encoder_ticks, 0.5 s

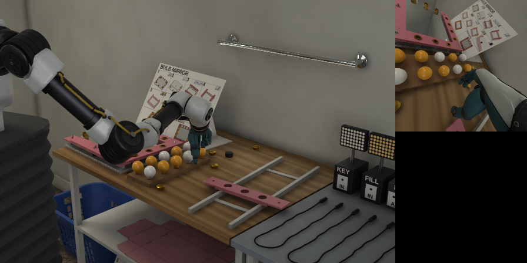R joints 15 39 85 55 -68 -29, 499 -429 90, 0 0 -100, 91 41 0, 57, tips 15 10 124, 24 83 125, 6 83 125, -10 40 66, -22 40 59. Torso joints 399. Base. Camera -1034 -1138 779, 86 39 -34, 41 -91 -1
2224,2491,3019,2678,1273,1721,57,15,10,124,24,83,125,6,83,125,-10,40,66,-22,40,59,399,0,0,2048

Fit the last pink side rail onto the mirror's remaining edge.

2087,2669,2966,2698,1475,1995,57,15,11,124,24,83,125,6,83,125,-10,40,65,-22,40,59,399,0,0,2048
